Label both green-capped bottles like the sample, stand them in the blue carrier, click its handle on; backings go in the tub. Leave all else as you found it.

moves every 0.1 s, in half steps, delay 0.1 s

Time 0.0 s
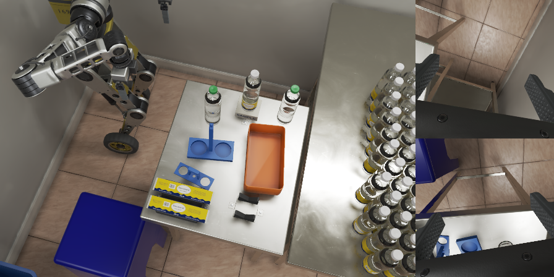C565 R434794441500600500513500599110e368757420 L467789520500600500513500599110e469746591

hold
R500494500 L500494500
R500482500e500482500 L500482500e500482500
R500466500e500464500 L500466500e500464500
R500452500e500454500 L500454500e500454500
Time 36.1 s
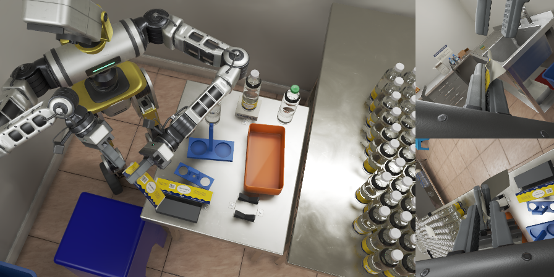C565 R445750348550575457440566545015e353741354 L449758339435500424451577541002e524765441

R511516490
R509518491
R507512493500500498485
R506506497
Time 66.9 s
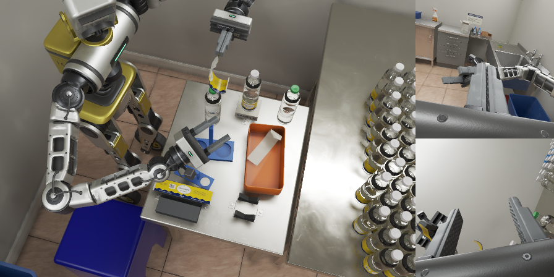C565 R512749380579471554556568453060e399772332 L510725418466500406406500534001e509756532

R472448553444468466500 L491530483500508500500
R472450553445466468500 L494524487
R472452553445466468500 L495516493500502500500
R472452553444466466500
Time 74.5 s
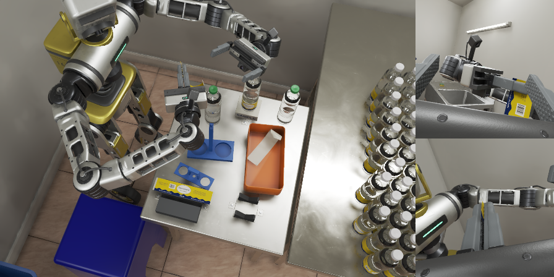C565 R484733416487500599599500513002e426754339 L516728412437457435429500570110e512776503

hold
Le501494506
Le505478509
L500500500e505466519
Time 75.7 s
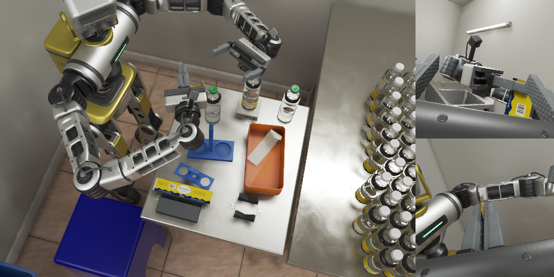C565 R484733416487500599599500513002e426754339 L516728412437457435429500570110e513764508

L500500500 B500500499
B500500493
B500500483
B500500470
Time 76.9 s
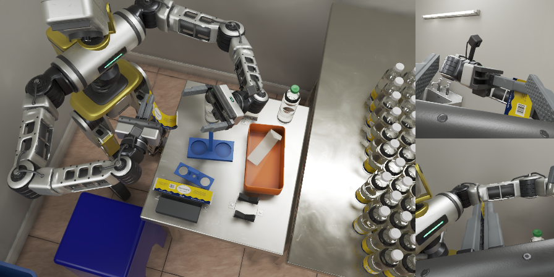C565 R459733389527500596596500473002e376754341 L487728372416457466462500592110e522765461

B500500429
B500500435
L502500502 B500500443
B500500452
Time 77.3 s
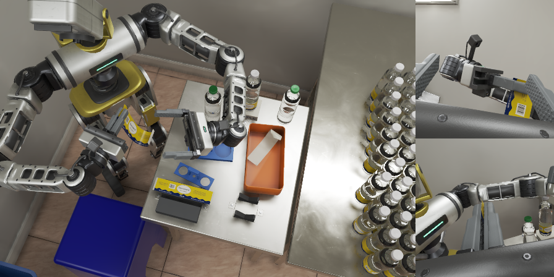C565 R444733380545500589589500455002e352754349 L468728358411458483481500598110e519765438

B500500463
R502500502 B500500475
B500500488
R504500501 L504500501
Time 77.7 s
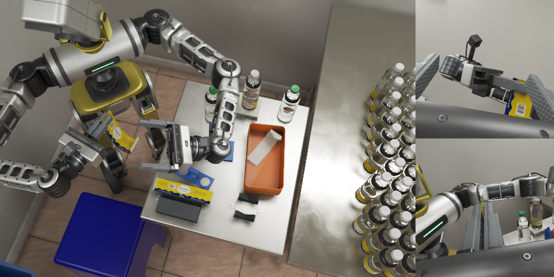C565 R437733377552500585585500448002e344754354 L459728354410458490489500599110e517765430

hold
hold
hold
hold
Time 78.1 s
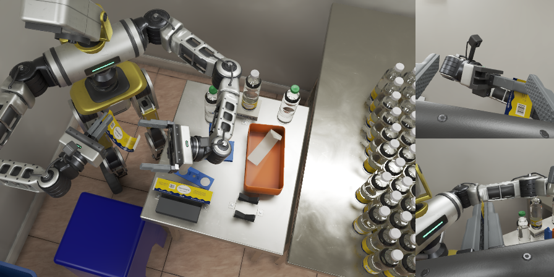C565 R437733377552500585585500448002e344754354 L460728354410457490489500599110e517765430

hold
hold
hold
L500500500
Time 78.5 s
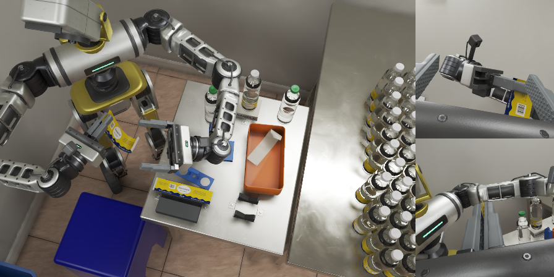C565 R437733377552500585585500448002e344754354 L460728354410457490489500599110e517765430

hold
hold
hold
hold
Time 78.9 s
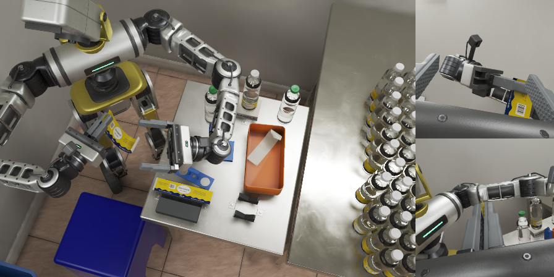C565 R437733377552500585585500448002e344754354 L460728354410457490489500599110e517765430

hold
hold
hold
hold
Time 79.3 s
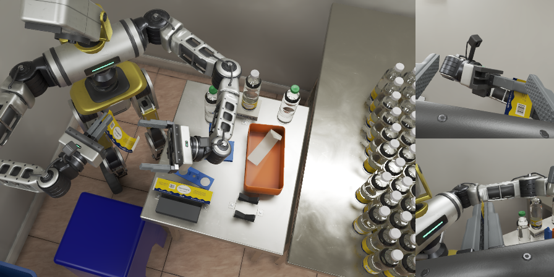C565 R437733377552500585585500448002e344754354 L460728354410457490489500599110e517765430

hold
hold
hold
hold
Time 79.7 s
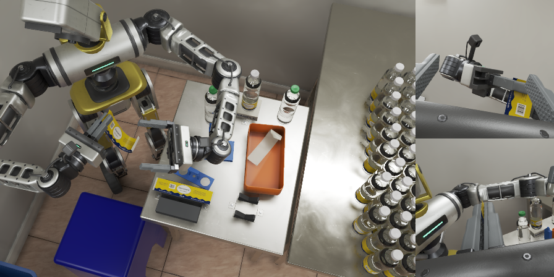C565 R437733377552500585585500448002e344754354 L460728354410457490489500599110e517765430

R498502488500506500500 L518510511511494494475
R498502474500510500500 L542522524524486488500
R498504462500516500500 L569534540535478480500
R499504452500522500500 L585546552547472475500
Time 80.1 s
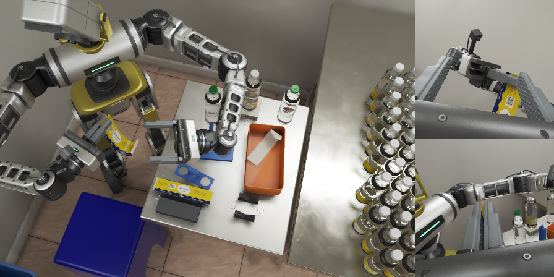C565 R437734372558500582582500442002e341755354 L468732358409468475479486597085e526763443

R496506444500524500500 L592550557550470472500e552454640
R493506442500524500500 L594552559552470472500
R495506442500524500500 L596554558552470472500
R495506442500524500500 L598554560552468472500
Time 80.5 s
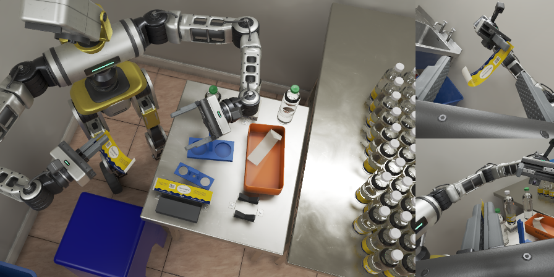C565 R436735361570500571571500430002e338756356 L485742369413497451456461581085e533756465

R495506442500524500500 L598554562552470472500
R493506442500524500500 L599554564552470472500
R493506440500524500500e485498506 L599554564552470472500
R496506444500522502500e485492508 L599554566552470472500
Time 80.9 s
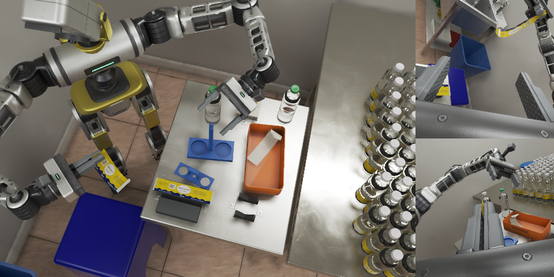C565 R435736349581500558558500419002e334757357 L507754383429535438431447549085e534751485

R495502454500520500500 L601552567551472474500
R497502468500514500500 L602552569549472474500e494492525
R499502482500508500500 L602552571547474475500e495492519
L602550573545476475500e496494513
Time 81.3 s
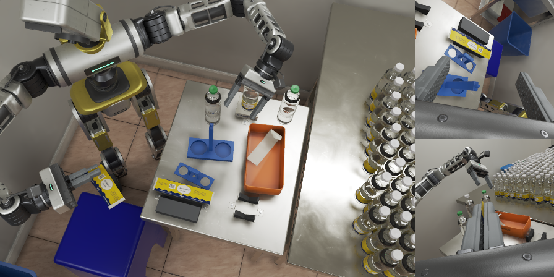C565 R434737340588500548548500412002e332756358 L528765398453568444414451513085e532750493

L605550575545476477500e498494502
L603548575545474477500e498492500
L603546575545474475500
L601544576545476475500
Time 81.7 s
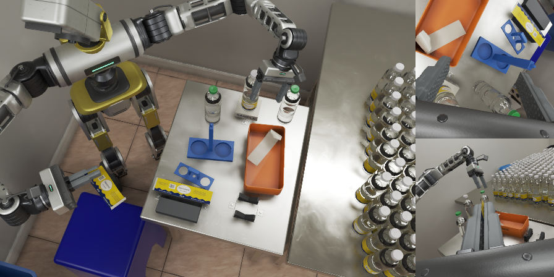C565 R434737340588500547547500412002e331756358 L553777417478592466407470478085e532749495

L601546576545476477500
L598544574543476477500
L580534561535480480500
L557524544528486486500
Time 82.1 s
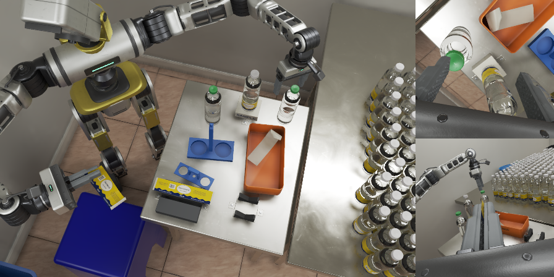C565 R434737340588500547547500412002e331756358 L573786433496600493411494456085e532748492

L530512522
L509502505506500497500
hold
L500500500
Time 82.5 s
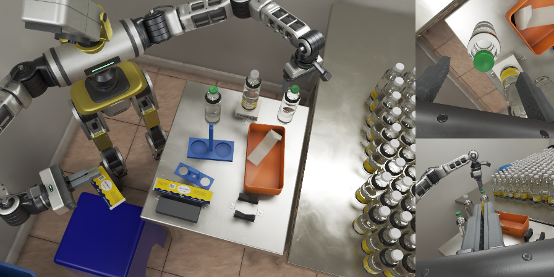C565 R434737340588500547547500412002e331756358 L577787436500600500412500453085e532747490

hold
hold
hold
hold
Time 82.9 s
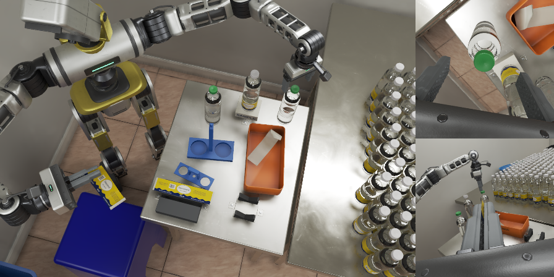C565 R434737340588500547547500412002e331756358 L577787436500600500412500453085e532747490

L502512498
L502526498
L502542500
L502552500
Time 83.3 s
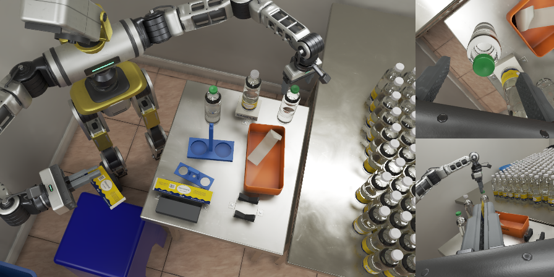C565 R434737340588500547547500412002e331756358 L578792435500600500412500453085e533749490

L502558500e501510506
L500558500e501514508
L500558500e501520508
L500558500e503520504
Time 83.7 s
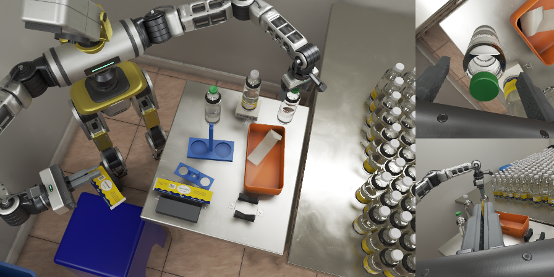C565 R434737340588500547547500412002e331756358 L578805435500600500412500453085e533753492

L500546500
L500532498
L500518500
hold
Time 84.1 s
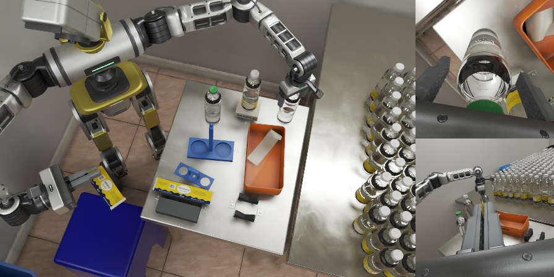C565 R434737340588500547547500412002e331756358 L578812435500600500412500453085e533755492

hold
L500498500500500500460
L500498500500500500460
L500500500500500500460
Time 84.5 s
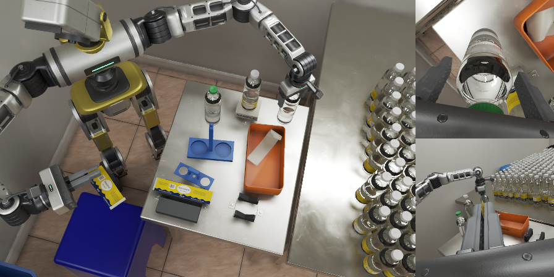C565 R434737340588500547547500412002e331756358 L578813435500600500412500453064e533755492

L500500500500500500490
L500500500500500500490
L500500500500500500490
L500500500500500500490
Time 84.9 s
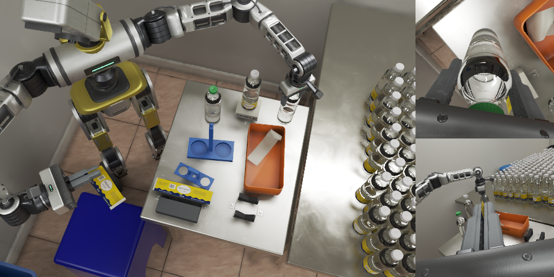C565 R434737340588500547547500412002e331756358 L578813435500600500412500453057e533755492

hold
hold
hold
hold
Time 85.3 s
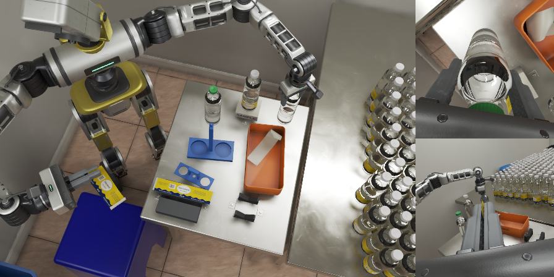C565 R434737340588500547547500412002e331756358 L578813435500600500412500453057e533755492

L500480500
L500458500
L500430498
L497410496
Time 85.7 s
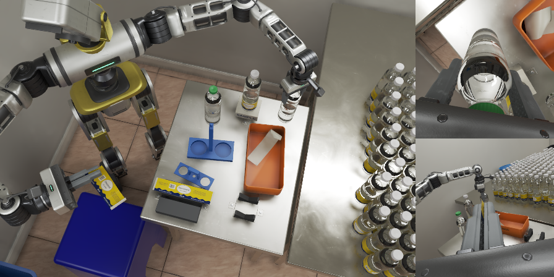C565 R434737340588500547547500412002e331756358 L578805436500600501412500453057e533753492

L490406489498500500500
L479416481496500503500
L456434462493500509500
L434446441492500513500
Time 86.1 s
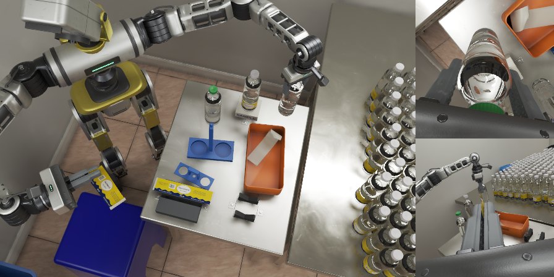C565 R434737340588500547547500412002e331756358 L573788431496600498412496453057e533748489

L423452431493500517500e496476472
L418454429493500517500e495470468
L421454431491500518500
L421456431490500516500
